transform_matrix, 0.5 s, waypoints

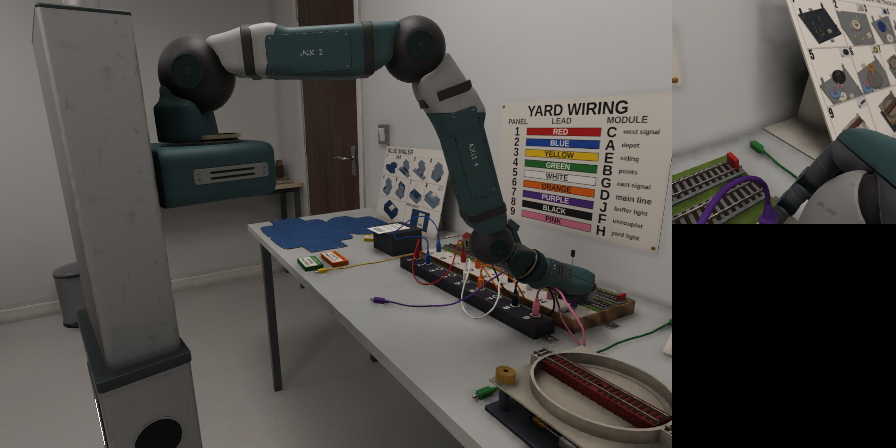R 643 -330 53, 64 15 -75, 32 -95 8, 0, tips 17 36 125, 16 57 126, 6 45 63. Base. Camera -174 -684 417, 56 79 -24, 81 -59 -4
matrix: 0.702 0.316 0.639 0.643 0.287 -0.946 0.153 -0.330 0.652 0.076 -0.754 0.053; gripper: 0.000; thumb: 0.017 0.036 0.125; index: 0.016 0.057 0.126; middle: 0.006 0.045 0.063
base: 0.000 0.000 0.000

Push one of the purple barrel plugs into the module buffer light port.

matrix: 0.706 0.316 0.634 0.642 0.284 -0.946 0.154 -0.328 0.649 0.071 -0.758 0.040; thumb: 0.018 0.058 0.117; index: 0.020 0.035 0.117
base: 0.000 0.000 -0.001
